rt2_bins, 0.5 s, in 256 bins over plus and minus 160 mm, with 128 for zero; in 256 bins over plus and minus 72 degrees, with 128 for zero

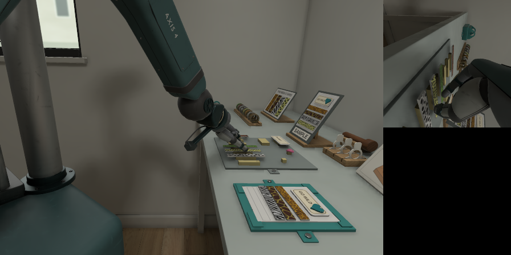R 124 607 885, 56 51 -66, -64 77 5, 7, tips 15 32 125, 15 63 126, 6 44 74. Base. Camera 361 48 1107, -58 77 -28, 80 61 2

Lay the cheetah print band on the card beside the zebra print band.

0 128 128 119 128 128 128 237 128 128 128 128 128 128 128 128 128 128 128 128
